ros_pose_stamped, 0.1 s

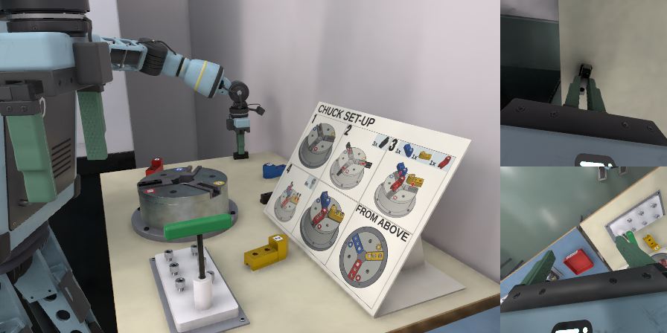R 312 -388 300, 0 0 -100, 0 100 0, 110. L 435 614 32, 1 0 -100, 26 -97 0, 13. Base. Camera 489 -750 413, -2 95 -31, 100 1 -2
right_pose: {position: {x: 0.3122, y: -0.3876, z: 0.2998}, orientation: {x: 0.000, y: -1.000, z: 0.000, w: 0.000}}
right_gripper: {position: 0.1100}
left_pose: {position: {x: 0.4353, y: 0.6138, z: 0.0325}, orientation: {x: 0.992, y: 0.129, z: 0.005, w: 0.002}}
left_gripper: {position: 0.0132}
base: {forward: 0.0000, left: 0.0000, turn_left: 0.000}

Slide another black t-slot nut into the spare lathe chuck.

right_pose: {position: {x: 0.3121, y: -0.3876, z: 0.2999}, orientation: {x: 0.000, y: -1.000, z: 0.000, w: 0.000}}
left_pose: {position: {x: 0.4339, y: 0.6080, z: 0.0497}, orientation: {x: 0.994, y: 0.111, z: 0.005, w: 0.002}}
left_gripper: {position: 0.0004}
